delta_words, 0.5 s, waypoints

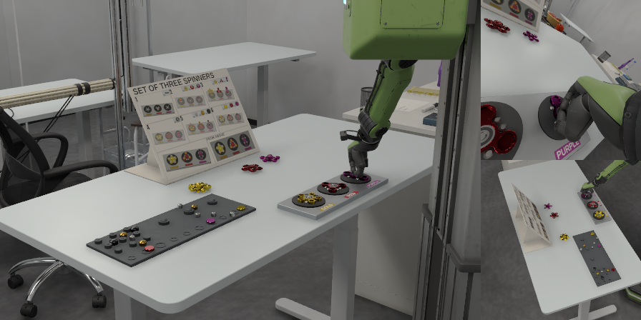R 330 646 1790, 2 100 2, -9 -2 100, 0, tips 17 36 104, 19 55 105, 6 43 74, -10 40 67. Camera 668, 0 32 95, 100 0 0

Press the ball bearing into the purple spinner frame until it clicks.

R up 7 near 2 tipnear 1 cw 1 tipright 1 open 17t501490506i497517507m500500500r500500500
